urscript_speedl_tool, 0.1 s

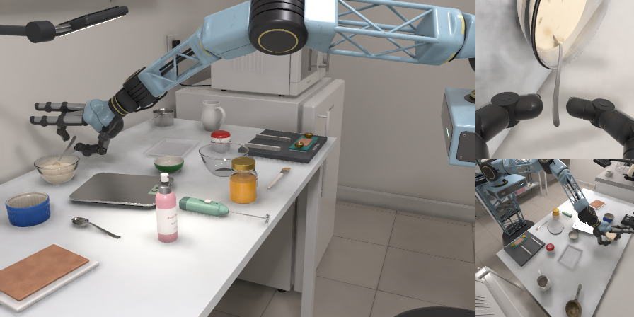R -469 417 1274, -80 59 10, -59 -74 -33, 24, tips 0 -25 158, 30 122 159, 0 22 160, -30 125 157. Camera 492, 0 34 94, 100 0 0

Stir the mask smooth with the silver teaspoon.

speedl(in_tool([0.000, 0.000, 0.000, 0.00, 0.00, 0.00]), a=5)
rq_move(217)
set_thumb([0.000, 0.021, 0.008])
set_index([0.000, 0.000, 0.000])
set_middle([0.000, 0.000, 0.000])
set_ring([0.000, 0.000, 0.000])
